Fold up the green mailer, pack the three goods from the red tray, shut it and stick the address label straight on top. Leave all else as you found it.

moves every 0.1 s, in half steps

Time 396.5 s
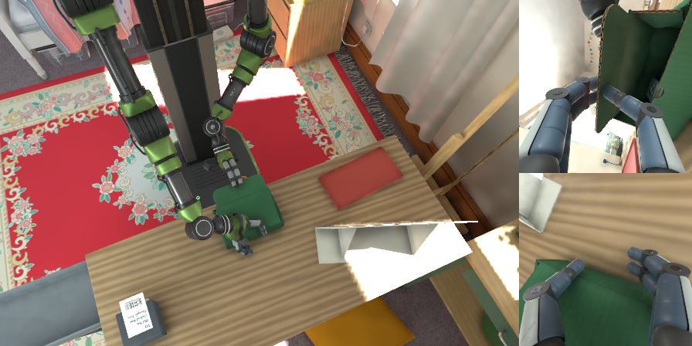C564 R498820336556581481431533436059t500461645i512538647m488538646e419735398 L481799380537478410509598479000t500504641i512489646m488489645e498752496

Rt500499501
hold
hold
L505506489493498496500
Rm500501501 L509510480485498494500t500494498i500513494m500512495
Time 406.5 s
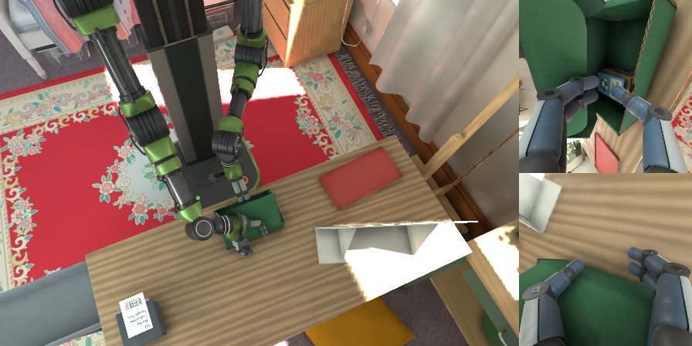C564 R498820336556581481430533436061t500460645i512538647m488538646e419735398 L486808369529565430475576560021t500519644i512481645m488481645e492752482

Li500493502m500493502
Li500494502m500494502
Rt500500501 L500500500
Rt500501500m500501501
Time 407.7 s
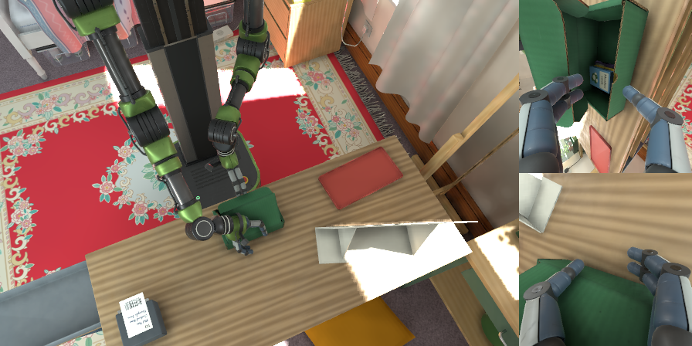C564 R498820336556581482430534436060t500461646i512538647m488538647e419735398 L482806380529567431474575561057t500533646i512460647m488460646e494753489

L472490565i500502500m500501500
L477476554i500507500m500506500
L482458539m500508500
L491440520502500500500i500505500
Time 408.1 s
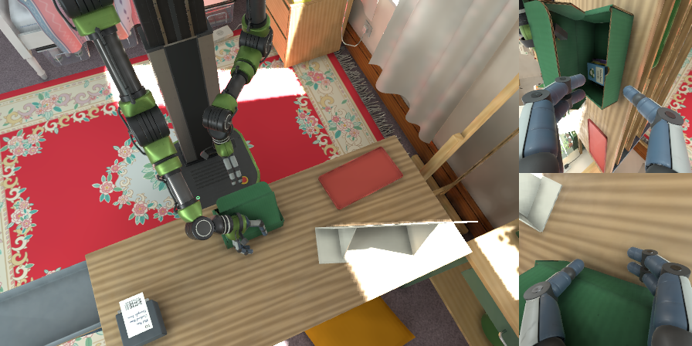C564 R498820336556581481431533436060t500461646i512538647m488538647e419735398 L478801388529567431474575561052t500534646i512465647m488465646e497752497

L500426502
L508420483
L513420470504500501500
L518426459506500501500
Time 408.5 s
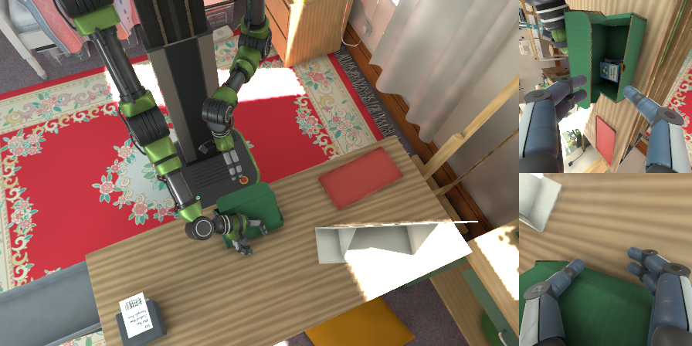C564 R498820336556581481431533436060t500461646i512538647m488538647e419735398 L479788386528568432473573563050t500534646i512467647m488467646e496752495

L520434451506500501500
L524448444506500501500
L525466440507500504500
L520482451
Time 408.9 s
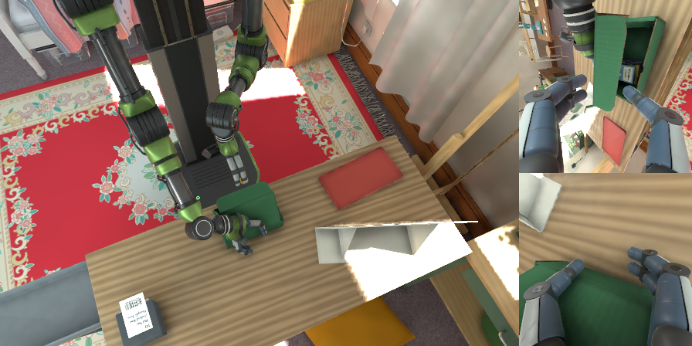C564 R498820336556581481431533436060t500461646i512538647m488538647e419735398 L483780376527571435472570566050t500534646i512467647m488467646e493752484

L511492472
L504498491
hold
hold
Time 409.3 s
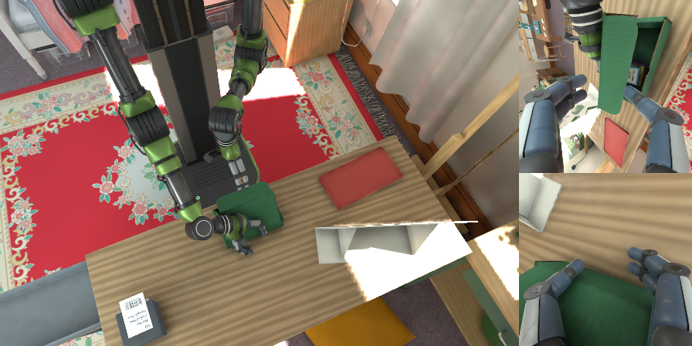C564 R498820336556581481431533436060t500461646i512538647m488538647e419736399 L484779374526572436472570566050t500534646i512467647m488467646e492752480

L511510486501500502500t500501500i500499500m500499500
L522520468503500505500
L528528459506498508500
L528532461508498508500t500501500
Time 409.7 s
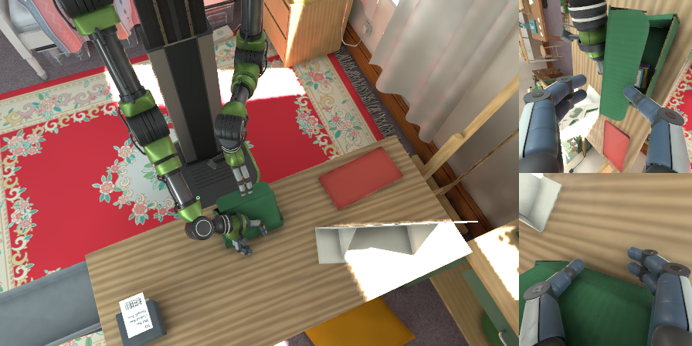C564 R498820336556581481431533436060t500461646i512538647m488538647e419735398 L488782369525574438470567568052t500534646i512466647m488466646e492752476

L521536474510500509500
L512540484512500509500t500499500i500501500m500501500
L506544491515500508500
L503546495517500508500m500500501
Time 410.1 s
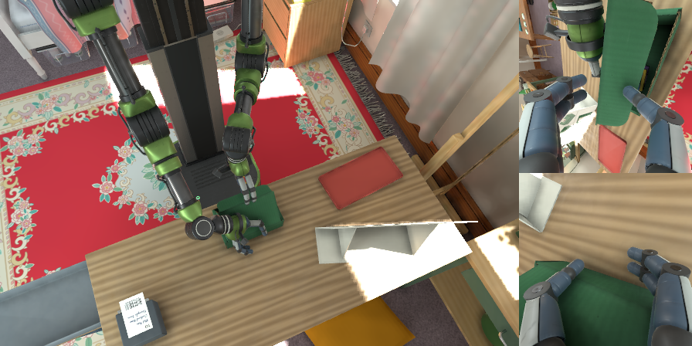C564 R498820336556581481431533436060t500461646i512538647m488538647e419736399 L490789366521580443466560572050t500534645i512466647m488466646e492751470

L503546495515502506500t500496500i500504500m500503500
L501544494t500491498i500508499m500507499
L500536500502500499500t500483495i500514497m500514497
L499528504495500495500t500482495i500515497m500516497
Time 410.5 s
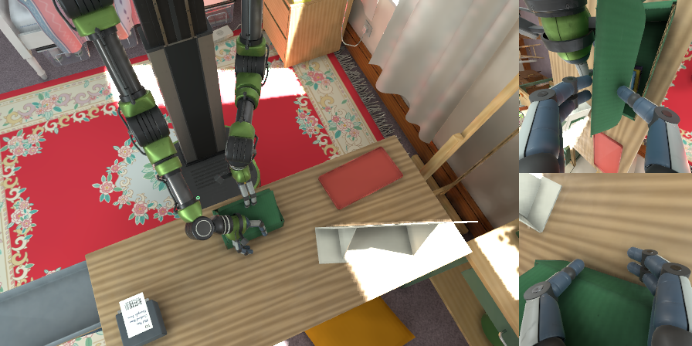C564 R498820336556581481431533436060t500461646i512538647m488538647e419735399 L490795365519583448466556576030t500522643i512476645m488475645e492750467

L496520507490500491500t500484496i500513497m500514497
L496518509486500490500t500493499i500507499m500507499
L496518509486500490500t500499501i500503500m500503500
Rm500499499 L496516507486500490500t500504502i500499501m500499501
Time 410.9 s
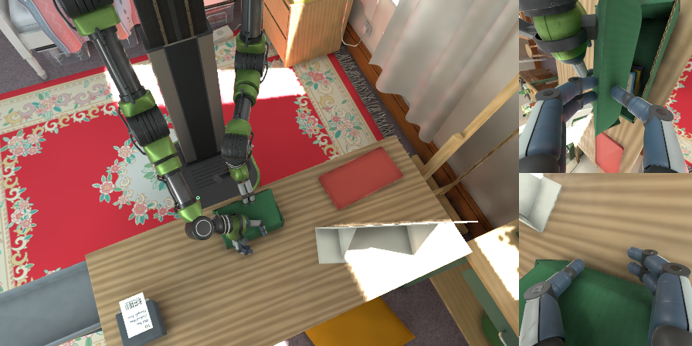C564 R498820336556581481431533436060t500461646i512538647m488538647e419735398 L489798367524578442469563571018t500516642i512482645m488481645e492751471

L497514505t500503502
Rt500499500 Li500500501m500500501
Lt500502502i500500501m500499501
Rm500501500 L500504500498500500500i500499501
Lt500502501
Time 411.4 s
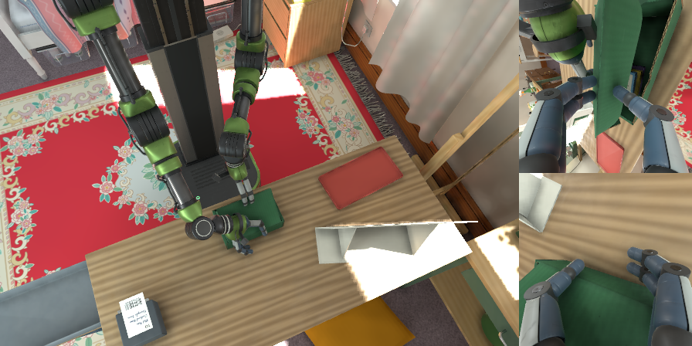C564 R498820336556581481431533436059t500461646i512538647m488537646e419735398 L489799367525576440470565570023t500519644i512480646m488480646e492751474

Lt500502501m500499500
Lt500502501i500499500
L499508504498500500500
L498516508496500499500
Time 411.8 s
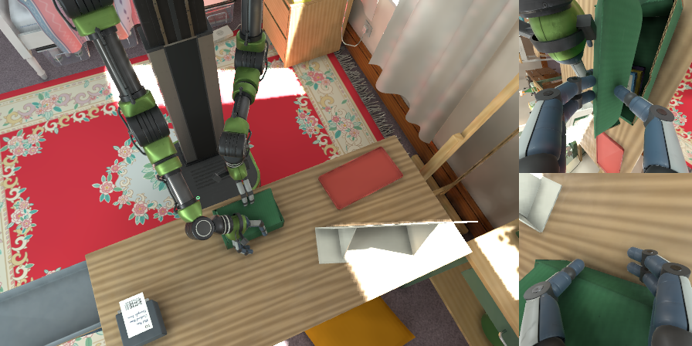C564 R498820336556581481431533436060t500461646i512538647m488538646e419735398 L489799367525575439470566569025t500521645i512478646m488478646e492751474

L497524514493500496500t500502500
L496528516491500496500
L496530516489500495500t500502501m500501501
L496532516487500495500m500500501
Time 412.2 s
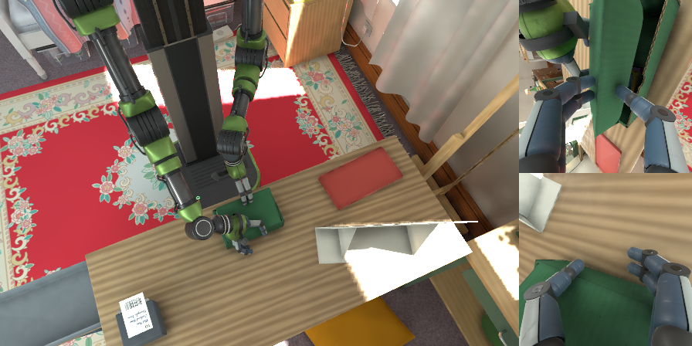C564 R498820336556581481431533436060t500461646i512538647m488538646e419735398 L488803369527571435472570566028t500523645i512478646m488478647e492752478

Rm500501501 L496532516487500495500t500496499i500503499m500503499
Rt500499499 L496534516489500495500t500495498
L497528514t500494498i500504499m500504498
L498518508m500505499
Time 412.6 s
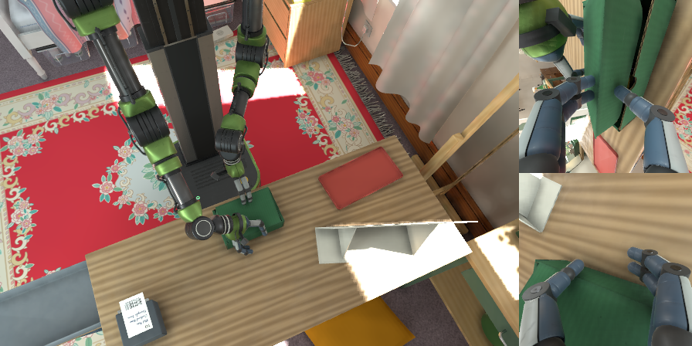C564 R498820336556581481431533436061t500461645i512538647m488539647e419735398 L488807371529567431474574561026t500520644i512478646m488478646e493752483

Lt500497499i500505499
Rm500499500 Lt500497500
L500504502
Rt500499501m500499499
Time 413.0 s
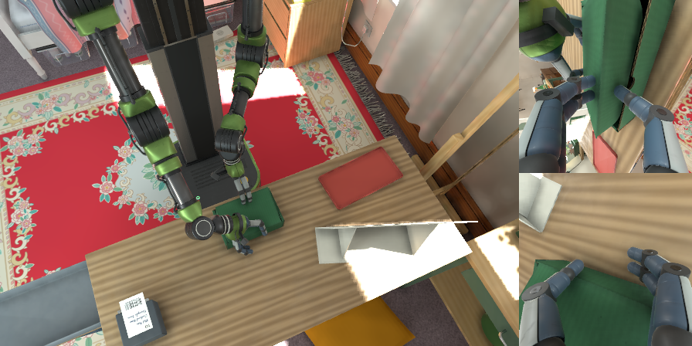C564 R498820336556581481431533436061t500461645i512538647m488539647e419735398 L487808371529567431474575561025t500520645i512479646m488478646e493752483

L500504502504500501500t500498499i500503499m500503499
Rt500500501 L501502504522500509500t500499500i500501500m500501500
L500502508543500518500t500501500i500499500m500499500
L497508512547500519500t500502500i500498500m500498500
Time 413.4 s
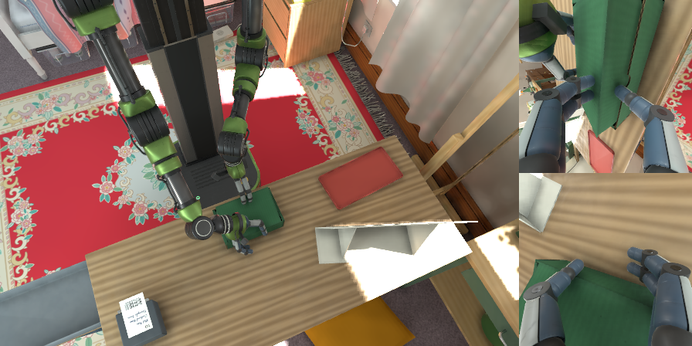C564 R498820336556581481431533436061t500460646i512538647m488538646e419735398 L487808372525577441470563571028t500521645i512477646m488476647e492752480

L495518513538500515500t500500499i500501500m500501500
L494528517522500509500t500501500i500500499m500500499
L494532517t500504500i500497500m500498500
L494534515502500500500m500497499
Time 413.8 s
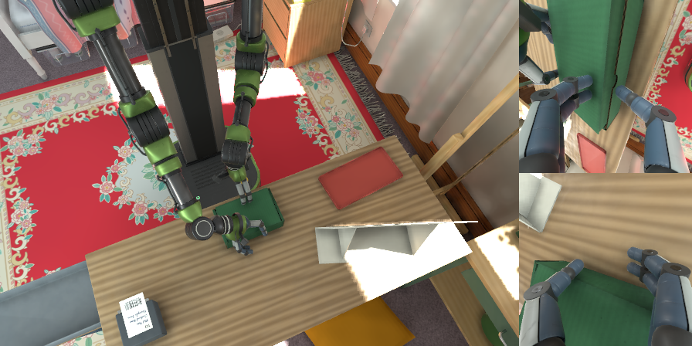C564 R498821336556581481431533436060t500460646i512538647m488538646e419736399 L486812375520585452466552579034t500524645i512473646m488473647e492751473

L495532511
L498530508i500500499
L499526504498500500500
L500520502i500503499m500502500
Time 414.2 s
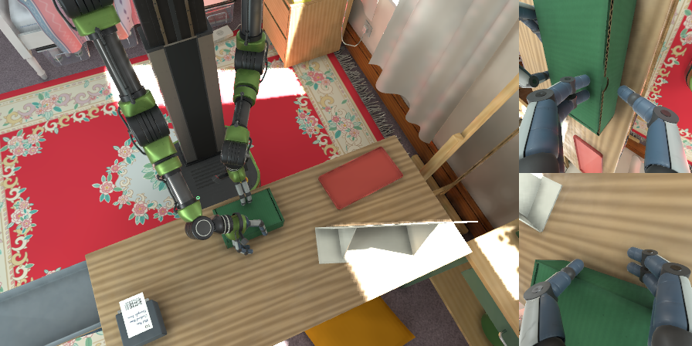C564 R498820336556581481431533436060t500460646i512538647m488538646e419736399 L486817376521585451467553578038t500526645i512471646m488471646e492751474

Lm500503500
Li500503500
Li500503500m500503500
Li500504500m500504500
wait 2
R503480488t500505500i500495500m500495501 L499486504i500504499m500505499
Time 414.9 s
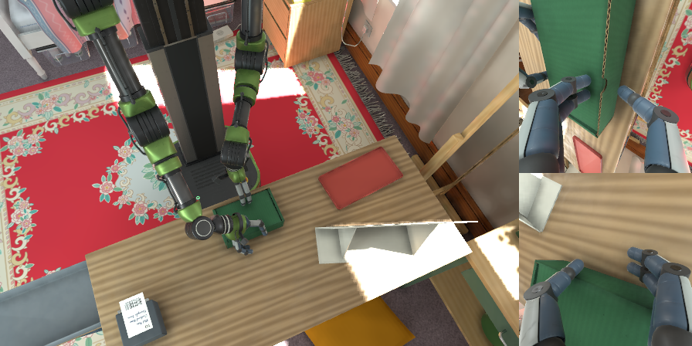C564 R498820336556581481431533436060t500460646i512538647m488538646e419735399 L486817376521584451467554578037t500526645i512472646m488471647e492751475

R504454476 L498470510500500500500i500504499
R503418472498500501500t500505500i500495500m500495500 L505454515490500498500m500502500
R504396476492498500500t500508500i500492500m500492500 L513448524481500493500t500502500i500499500m500499500
R514390475471488501500t500503499i500498499m500497499 L525446533470500489500t500502501i500498501m500498501
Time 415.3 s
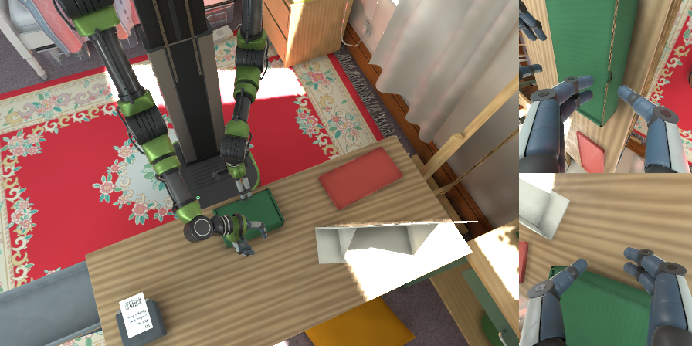C564 R498809332556581480431532436048t500467646i512532647m488532647e417738402 L487811378522582447468557576034t500526645i512475646m488475646e493752480

R526398467448478502500t500511497i500491498m500491498 L534446539462498487500t500497501i500502501m500503500
R540414452421466504500t500505500i500495500m500495500 L538454538463492493500i500503501m500504501
R551426440401456503500 L540464530469486501500t500495500i500504500m500505500
R557434442390450505500t500502501i500497501m500497501 L539476518478476515500t500495500i500505500m500505500
